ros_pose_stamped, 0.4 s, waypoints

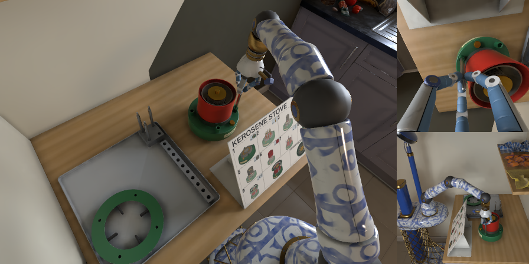R 593 -250 1043, 2 4 -100, 60 80 4, 6, tips 0 -10 145, 9 7 145, -11 4 146. Base. Camera 264 264 1636, 39 -37 -84, -62 -78 5
pose: {position: {x: 0.5931, y: -0.2497, z: 1.0431}, orientation: {x: 0.319, y: 0.947, z: 0.023, w: 0.002}}
gripper: {position: 0.0061}
thumb: {thumb_x: 0.0000, thumb_y: -0.0099, thumb_z: 0.1452}
index: {index_x: 0.0089, index_y: 0.0071, index_z: 0.1453}
middle: {middle_x: -0.0111, middle_y: 0.0041, middle_z: 0.1456}
base: {forward: 0.0000, left: 0.0000, turn_left: 0.000}

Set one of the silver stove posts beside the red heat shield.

pose: {position: {x: 0.5932, y: -0.2489, z: 1.0408}, orientation: {x: 0.319, y: 0.948, z: 0.020, w: 0.004}}
gripper: {position: 0.0000}
thumb: {thumb_x: 0.0000, thumb_y: 0.0011, thumb_z: 0.1392}
index: {index_x: -0.0069, index_y: -0.0028, index_z: 0.1349}
middle: {middle_x: 0.0069, middle_y: -0.0038, middle_z: 0.1346}
base: {forward: -0.0001, left: 0.0000, turn_left: 0.000}
